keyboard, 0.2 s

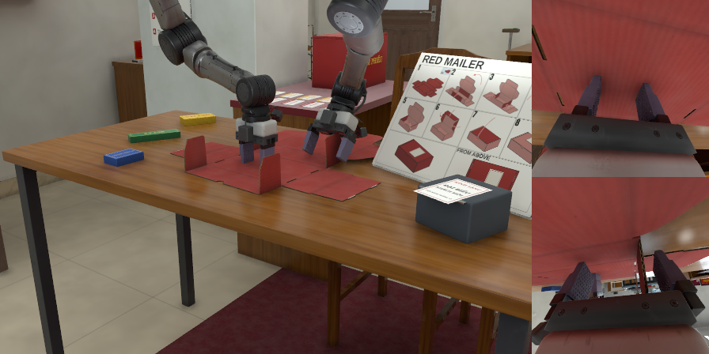R 143 376 1317, -37 84 -41, 74 0 -67, 94. L -28 393 1308, 0 100 0, 74 0 -68, 56. Base. Camera 1208, 0 32 95, 100 1 0

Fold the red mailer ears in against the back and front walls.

R> a10 r6 s10 i3 l3
